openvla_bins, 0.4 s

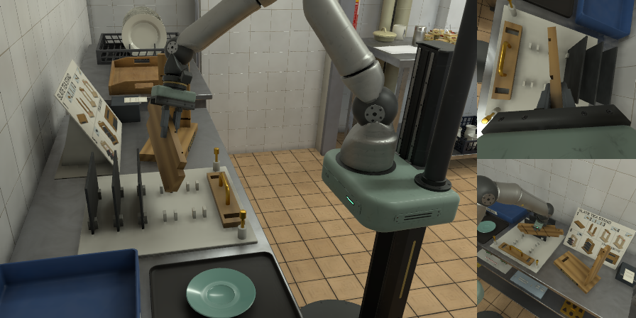R -186 -67 1145, -12 99 0, -84 -10 -53, 18. Base. Camera 650, 2 -89 -45

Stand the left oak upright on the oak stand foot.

127 101 169 160 89 161 1 128 128 128
